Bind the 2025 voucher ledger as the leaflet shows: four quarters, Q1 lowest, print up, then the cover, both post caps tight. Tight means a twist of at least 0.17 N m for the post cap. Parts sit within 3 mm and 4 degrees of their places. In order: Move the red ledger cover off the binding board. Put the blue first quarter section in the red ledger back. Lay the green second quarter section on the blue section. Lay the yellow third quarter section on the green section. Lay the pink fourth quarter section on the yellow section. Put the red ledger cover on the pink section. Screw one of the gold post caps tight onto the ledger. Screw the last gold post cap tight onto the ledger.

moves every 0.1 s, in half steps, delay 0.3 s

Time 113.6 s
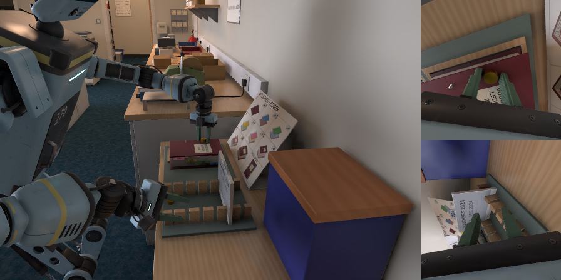C525 R485623402575549544469585458040e403566319 L493636540499600501598501481034e425572574

hold
hold
L500500500500524500466
L500500500500550500500
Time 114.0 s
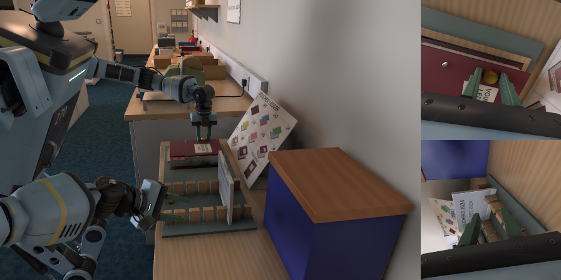C525 R485623402575549544469585458040e403566319 L493636540499600502598501520034e425573574

L500500502500576500500
L500500502498598500500
L500500502498606500500
L500500500500608500500e504484503
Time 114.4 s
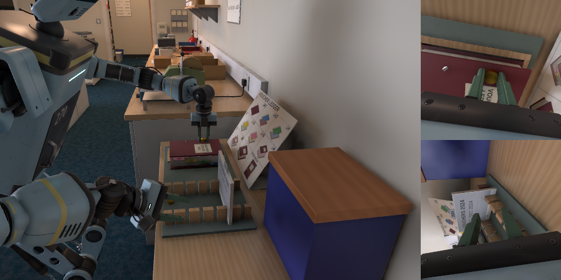C525 R484623402575549544469585458040e403566319 L493636539499600502600501495023e425572574

L502500500500610502500
L502500500500610502500
L502500500500610502500
L502500500500608500500
